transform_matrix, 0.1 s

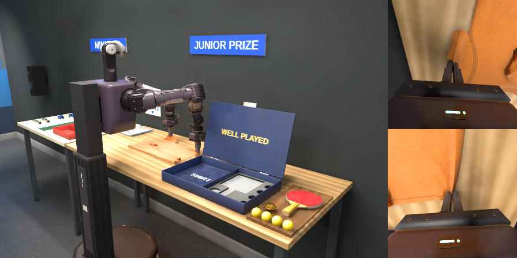R 520 -223 825, 0 0 -100, 100 0 0, 5. L 600 123 843, 0 0 -100, -100 0 0, 4. Base. Camera -895 -1538 1500, 70 67 -27, 69 -73 -1
right matrix: 0.002 1.000 0.003 0.520 1.000 -0.002 0.002 -0.223 0.002 0.003 -1.000 0.825; gripper: 0.005
left matrix: 0.000 -1.000 0.003 0.600 -1.000 0.000 0.002 0.123 -0.002 -0.003 -1.000 0.843; gripper: 0.004
base: 0.000 0.000 0.000

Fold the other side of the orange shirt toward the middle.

right matrix: 0.002 1.000 0.012 0.515 1.000 -0.002 0.002 -0.224 0.002 0.012 -1.000 0.832; gripper: 0.006
left matrix: 0.000 -1.000 0.011 0.586 -1.000 0.000 0.003 0.124 -0.003 -0.011 -1.000 0.862; gripper: 0.005
